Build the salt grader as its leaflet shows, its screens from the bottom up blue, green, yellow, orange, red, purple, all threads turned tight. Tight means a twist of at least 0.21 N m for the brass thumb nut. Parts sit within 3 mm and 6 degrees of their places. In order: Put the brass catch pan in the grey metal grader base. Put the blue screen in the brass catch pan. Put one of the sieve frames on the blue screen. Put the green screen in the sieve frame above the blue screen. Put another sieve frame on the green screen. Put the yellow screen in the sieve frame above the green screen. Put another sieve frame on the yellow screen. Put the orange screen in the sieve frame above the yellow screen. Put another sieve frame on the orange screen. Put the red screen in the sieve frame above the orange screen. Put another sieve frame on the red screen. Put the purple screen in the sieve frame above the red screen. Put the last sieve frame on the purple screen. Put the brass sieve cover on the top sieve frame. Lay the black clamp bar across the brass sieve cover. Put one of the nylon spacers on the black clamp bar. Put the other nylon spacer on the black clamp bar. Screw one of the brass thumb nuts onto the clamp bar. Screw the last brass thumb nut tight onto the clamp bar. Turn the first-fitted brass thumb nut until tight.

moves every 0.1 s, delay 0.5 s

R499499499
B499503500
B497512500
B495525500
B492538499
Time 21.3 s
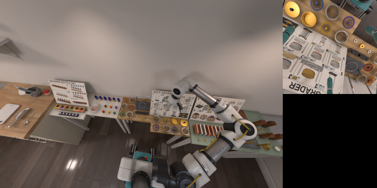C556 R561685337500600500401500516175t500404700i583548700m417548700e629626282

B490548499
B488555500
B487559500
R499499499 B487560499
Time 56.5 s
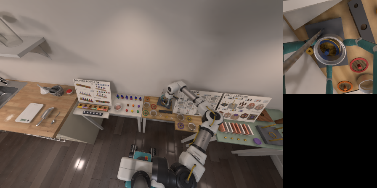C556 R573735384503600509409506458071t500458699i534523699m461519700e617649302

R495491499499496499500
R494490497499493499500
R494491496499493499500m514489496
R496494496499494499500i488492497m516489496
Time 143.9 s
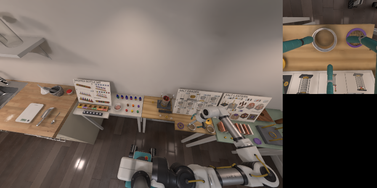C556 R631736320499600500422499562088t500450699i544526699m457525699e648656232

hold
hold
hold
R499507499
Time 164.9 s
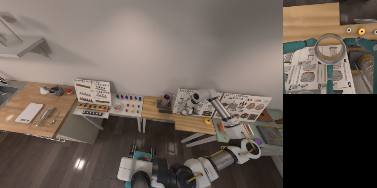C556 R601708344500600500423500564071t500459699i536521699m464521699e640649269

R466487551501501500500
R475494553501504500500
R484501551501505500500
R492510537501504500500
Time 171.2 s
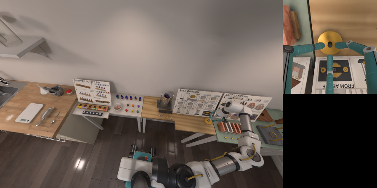C556 R682740334500600500422500562028t500480699i518510699m483510699e646657252

R497520499t500508500i493496500m506496500
R498515499t500504500i498499500m502499500
R498509498t500504499i494497498m506497498
Rt500502500i498499500m501499500
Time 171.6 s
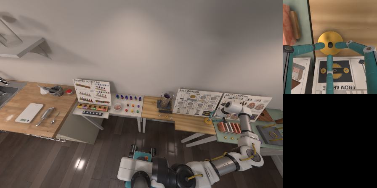C556 R682740334500600500422500562028t500480699i518510699m483510699e646657252

Rt500504501i497498501m502498501
Rt500503501i498499501m497501501
Rt500501500i499500500m501500500
R498496500t500505497i494496497m507496497
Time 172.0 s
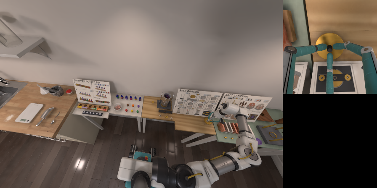C556 R681747334500600500422500562014t500486699i512507698m488507698e646659252

R495487501t500508496i490494495m512494496
R490477502t500506498i492495497m508495497
R476468505t500506498i491495497m509495497
R462464509t500507498i490494496m510494496
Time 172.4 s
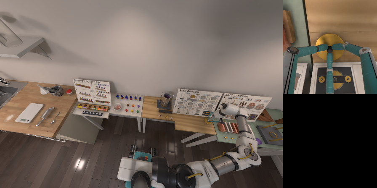C556 R681747334500600500422500562013t500488700i510506700m487507699e646659252

R450464513t500509497i489493495m512493495e500489502
R446466514t500510497i487493495m513492495e499489505
R444468514t500510496i487493494
R444469514500500501500
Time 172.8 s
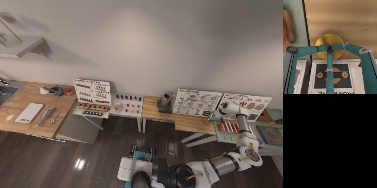C556 R676740336500600500422500562010t500489699i509505699m489506699e646657251

R443469515i487492494
R444470514
R443471515
R443471515
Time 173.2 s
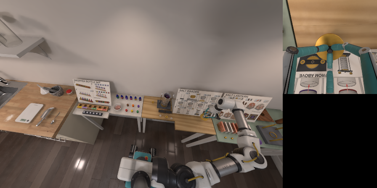C556 R657728341501600500422501562009t500490698i509505699m489506699e646653251

R443472515m514492494e491489523
R443472515e490487526
R444471514
R443472515
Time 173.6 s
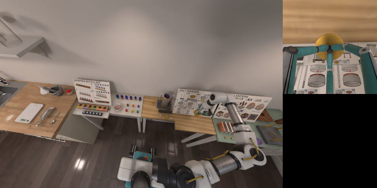C556 R639719346501600500422500563009t500490698i509505698m489506699e644650256

R443472516
R443473516
R444473517
R444473518
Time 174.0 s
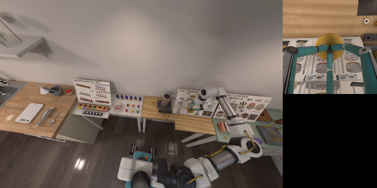C556 R616708352500600500422500562009t500490698i509505698m490506699e641646266

R444475521e474484535
R444479523
R447483529
R453487535
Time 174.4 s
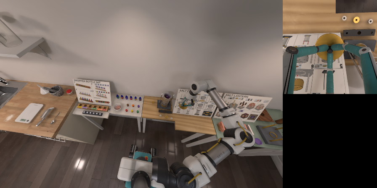C556 R599699357500600500422500562009t500490698i509505698m490506699e635641278

R465494541
R478501542
R490509532
R496514518
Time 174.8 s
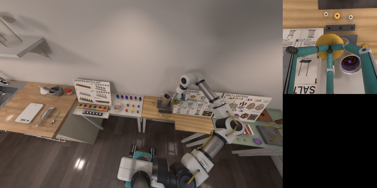C556 R577691368500600500422500562009t500490698i509505698m490506699e624636292

R499511506t500509497i487493495m514491494
R500504501
hold
hold
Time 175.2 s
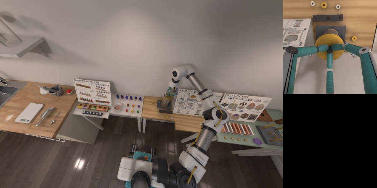C556 R570693381500600499422501562009t500490698i509505698m490506699e611635303

hold
R498499499
R498501499
R498503499
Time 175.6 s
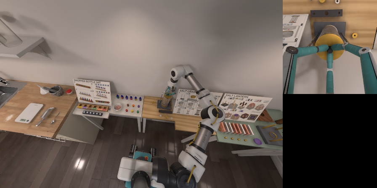C556 R570695383500600500422500562009t500490698i509505699m490506699e611636304

R499504499
R499503499
R499503499
R498502499
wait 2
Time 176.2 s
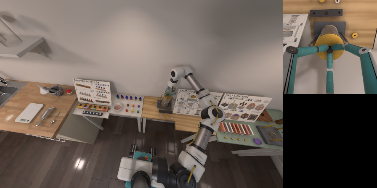C556 R570696383500600500422500562009t500490698i509505699m490506699e611637304

hold
R499499499t500504498i493497497m507495497
Rt500501500i500500501m501500500
Rt500499500i501501500m499501500
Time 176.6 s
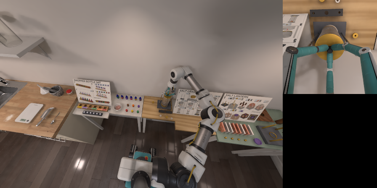C556 R570698383500600500422500562009t500490698i509505699m490506698e611638304

Rt500499500i501501500m499501500
Rt500498500i501501500m498501500
Rt500497500i502501500m498501500
R498499499i502501500m498501500
Rt500498500i503502500
Rt500498500i503502500m499501500
Rt500498500m499501500
R499493498t500493501i505503501m495503501
R498482498500499500500t500488501i510506501m490505501
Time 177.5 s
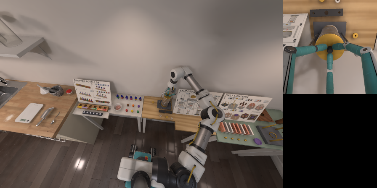C556 R570698383500600500422500562017t500485699i512507699m486508699e611638305

R496475494500496500500t500485500i513508500m486508500
R493477487500490500500m490506500
R491484480500485500500t500495500
R489492475500481500500i502501500
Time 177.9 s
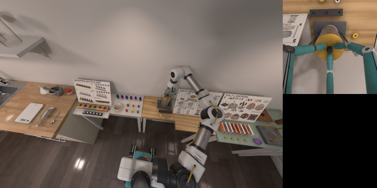C556 R570698383500600500422500562024t500481699i516509699m484509699e611638304

R488499473500479499500
R488505472500478499500
R490511473499478500500
R491516475499478500500
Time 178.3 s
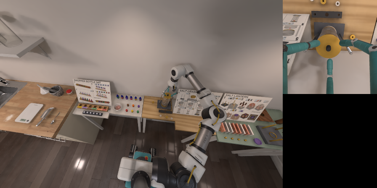C556 R568690378500600500414500551055t500466699i529517699m471517700e612635303

R494522478499478500500
R496528482500478500500
R501536486500478500500
R505543490499478500500e513520491
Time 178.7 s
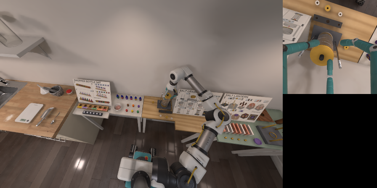C556 R565692370501600501404500529055t500466699i529517699m471517700e617636299

R508549493499478500500e511521492
R511555496500478500500
R512558498500479500500
R512560499500481500500
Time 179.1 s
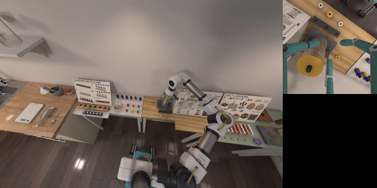C556 R564704363500600501400500498055t500466699i529517699m471517700e621641296

R510554500500486500500
R506544500501492500500
R502528500
R499514499
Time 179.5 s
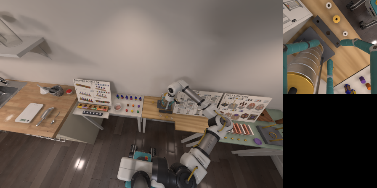C556 R567722361500600500404500473055t500466699i529517699m471517700e625649294

R498504499500500500500
hold
hold
R499507499
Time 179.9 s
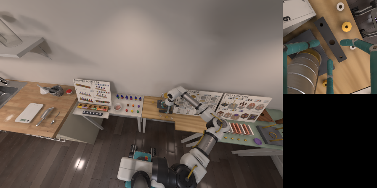C556 R570739362500600500408500461055t500466699i529517699m471517700e626657293

R499516499t500503500i498499500m502498500
R499520499t500505500i496497500m504497500
R499516500t500505500m504497500
R499509499t500505500i496498500m505498500
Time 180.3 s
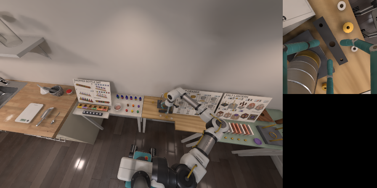C556 R570740362500600500408500461055t500466699i529517699m471517700e626658293

R499503499t500505500i496498500m505498500
Rt500505500i496498500m504498500
Rt500501500i499500500m504497500
Rt500499500m505497500
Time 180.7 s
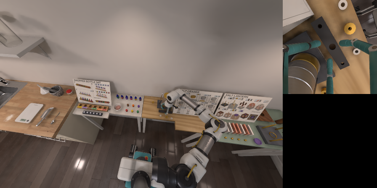C556 R570747362500600500408500461047t500470699i526515699m474514700e625661293

Rm505498500
Rm506498500
Rt500502500i498499499m503499499
Rt500506499i492496498m508496497
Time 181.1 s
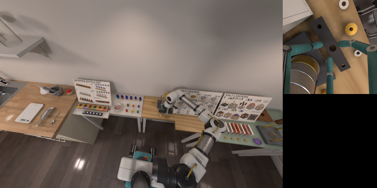C556 R570748362500600500408500461039t500474700i524514700m479511700e625661293

Rt500510497i486493496m512494495
Ri486492496m513494495
Rt500507498i485492496m512496497
Rt500505499i484492495m511498497
Ri485493496m511500498
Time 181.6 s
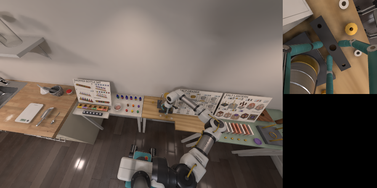C556 R570748362500600500408500461036t500476699i525514699m482509699e625661293

Ri485492496
R499496499
R499483497
R498467495m512501497e505484495
R497450494
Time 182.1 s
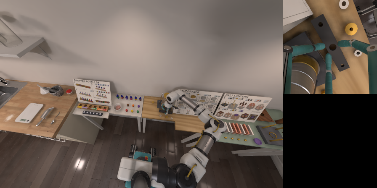C556 R570748362500600500408500461029t500481698i525514699m485505698e625661293

R496440494
R495435498
R495434502500499500500t500503500i484493496m512501497
R495435507
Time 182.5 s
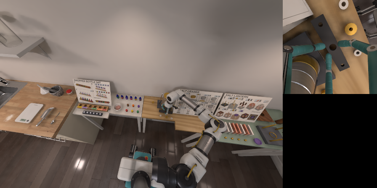C556 R570743361500600500408500461029t500481698i525513699m485505698e626659292

R495435510
R496437517
R498440523499501499500e480473515
R500447533500502499500i483493495e474473519
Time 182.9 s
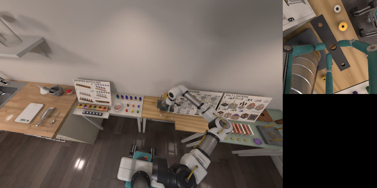C556 R569720360500600500408500461029t500481698i525513700m486506698e626649292

R502454541500502500500
R503467542500502500500
R503480538t500502499m512501497
R503497526501501499500
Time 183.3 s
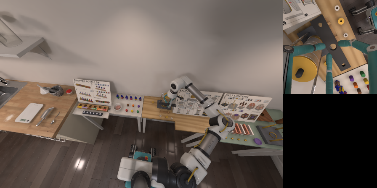C556 R568700365500600500408500460029t500481698i526514700m486506698e621640296

R501509515
R501511505
Rm512502497
hold
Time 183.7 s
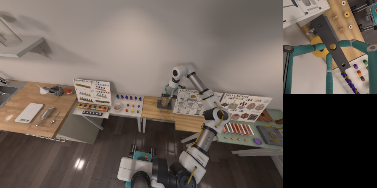C556 R570684381499600499407499463029t500481698i525514700m486506698e609632304

Rm511501497
hold
R498499499t501501500i482493495
R497500500t501501500
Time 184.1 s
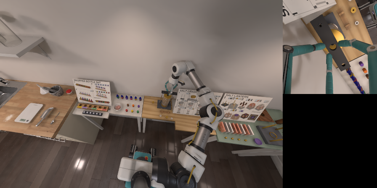C556 R571687385500600500407500463029t500481698i525514700m486507698e607634306

R495502500
R496504500
R497505500
R498505499
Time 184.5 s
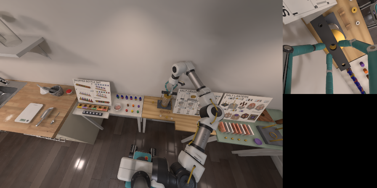C556 R571687385500600500407500463030t500481698i525514700m486507698e607634306

R499505499
R499503499
hold
hold
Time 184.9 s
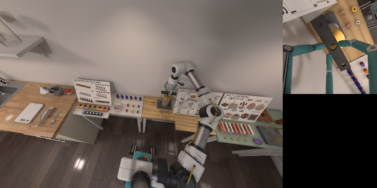C556 R570689385500600500407500463030t500481698i525514700m486507698e607634306

hold
R498500498
R498502498
R499504499
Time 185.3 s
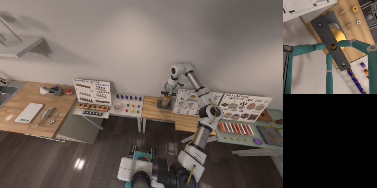C556 R570691386500600500407500463030t500481698i525514700m486507698e607635306

R499504499i482494495
R499504499
R499504499
R499505499i482493495
R499505499
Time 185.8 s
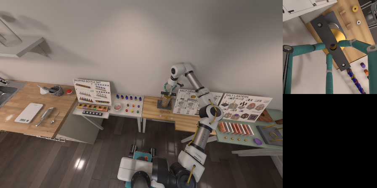C556 R570692385500600500407500463030t500481698i525514700m486507698e608636306

R498505499
R498505499
R499505499
R499505499
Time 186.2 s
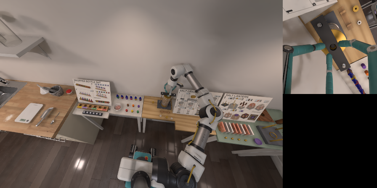C556 R570694385500600500407500463030t500481698i525514700m485507698e608637306

R499505499
R499504498
R499503498
R499502499
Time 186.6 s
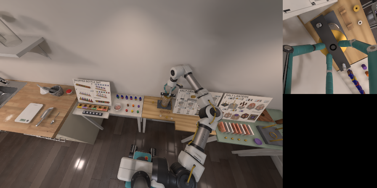C556 R570696385500600500407500463030t500481698i525514700m486507698e608638306

hold
R499499499
hold
hold
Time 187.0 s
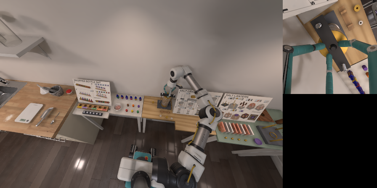C556 R570698385500600500407500463030t500481698i525514699m485506698e609639306

hold
hold
hold
Ri486494497m509501498
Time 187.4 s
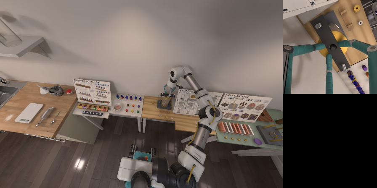C556 R570698385500600500407500463030t500481698i525514699m485506698e609639306

Rt500501500i495498499m504500499
Rt500499500i501500500m499500500
Ri501501500m499501500
Rt500498500i501501500m499502500
Rt500497500i502501500m498502500
Rt500493500i504503500m495504500
Rt500491500i507504500m490508500
Rt500493501i507505501m492507501
Ri506504501
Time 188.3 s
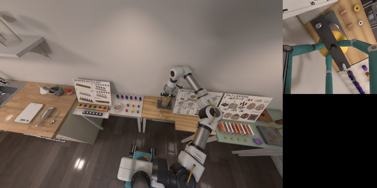C556 R570698385500600500407500463033t500479698i526515699m483507699e609639306

R498498499
R498489499m499501500
R498479496t500502500i499500500m502499500
R498474486t500505500i492495500m504498500
